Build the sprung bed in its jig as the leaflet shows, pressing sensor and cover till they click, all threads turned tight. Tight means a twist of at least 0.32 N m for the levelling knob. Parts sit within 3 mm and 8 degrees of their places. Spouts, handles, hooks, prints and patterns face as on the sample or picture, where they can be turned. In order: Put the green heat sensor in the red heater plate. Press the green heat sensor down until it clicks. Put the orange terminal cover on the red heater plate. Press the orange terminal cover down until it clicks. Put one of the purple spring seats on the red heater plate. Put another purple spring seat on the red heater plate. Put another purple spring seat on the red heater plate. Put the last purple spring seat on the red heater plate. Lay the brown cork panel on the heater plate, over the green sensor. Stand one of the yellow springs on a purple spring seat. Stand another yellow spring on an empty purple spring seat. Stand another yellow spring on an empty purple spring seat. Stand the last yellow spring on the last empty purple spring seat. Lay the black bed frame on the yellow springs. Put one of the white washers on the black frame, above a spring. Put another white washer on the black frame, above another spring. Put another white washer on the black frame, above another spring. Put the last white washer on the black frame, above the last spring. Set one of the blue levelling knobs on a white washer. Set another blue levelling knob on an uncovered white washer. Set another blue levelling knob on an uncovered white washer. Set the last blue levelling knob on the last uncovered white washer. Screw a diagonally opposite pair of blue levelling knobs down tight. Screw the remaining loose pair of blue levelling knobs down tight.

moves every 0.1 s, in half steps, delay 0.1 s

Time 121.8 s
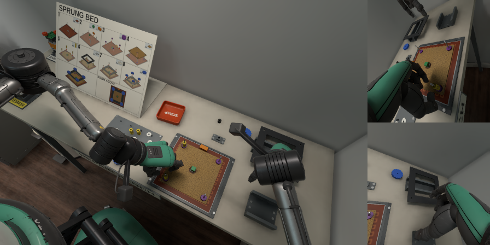C556 R562626302499600501578500563059t515497624i515597625m506543574r490540566l479539560e543586200 L493643305503600500405503470013t518473607i518434608m506457574r490458564l479461559e402594353

L450500558499462501500e450498508
L451500559500462503500r500501501
L451500559500462503500
L450500558501462501500
L448500559501462501500
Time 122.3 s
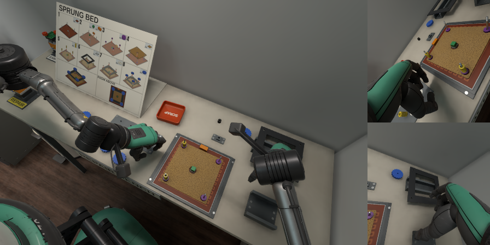C556 R562626302499600501578500563059t515497624i515597625m506543574r490540566l479539560e543586200 L480642320502600501420502440013t518473607i518434608m506457574r490460566l478461559e389593355

L450500560499464501500e452492498
L451500559499464501500
L453500555500464503500
L457498551500468503500
L467500538500476500500
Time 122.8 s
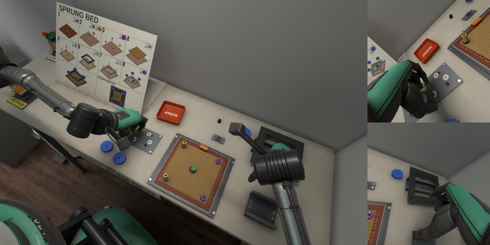C556 R562626302499600501578500563059t515497624i515597625m506543574r490540566l479539560e543586200 L467642336501600501444501417013t518473607i518434608m506457574r490460566l478461559e376592355

L478500526500482500500
L490500512
hold
hold
hold
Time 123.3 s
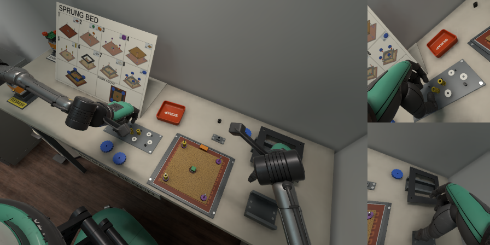C556 R562626302499600501578500563059t515497624i515597625m506543574r490540566l479539560e543586200 L462643342501600501456501410013t518473607i518434608m506457574r490460566l478461559e372592354

L499506499
L499516499
L500524500500500503500
L500526500
L500522500500500500500
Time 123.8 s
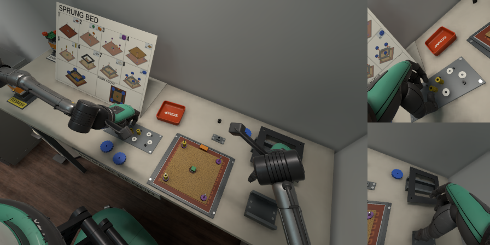C556 R562626302499600501578500563059t515497624i515597625m506543574r490540566l479539560e543586200 L462646342500600501456500410013t518473607i518434608m506457574r490460566l478461559e372593354

L500514500
L500506500
hold
hold
Lt500497500i500503500
Lt500495500i501505500
